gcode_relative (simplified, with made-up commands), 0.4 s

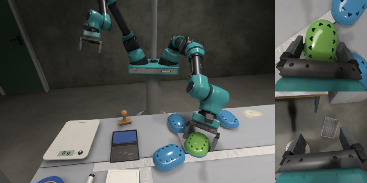R 598 -331 1064, 51 -6 -86, 28 -93 23, 94. L 941 241 773, 55 -31 -78, -49 -87 0, 91. Camera 1349 88 1204, -87 -17 -47, -17 98 -4

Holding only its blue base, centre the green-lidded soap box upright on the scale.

T2 G91 G1 X0.1 Y0.0 Z-0.4 A0.0 B0.0 C0.0 S85.8
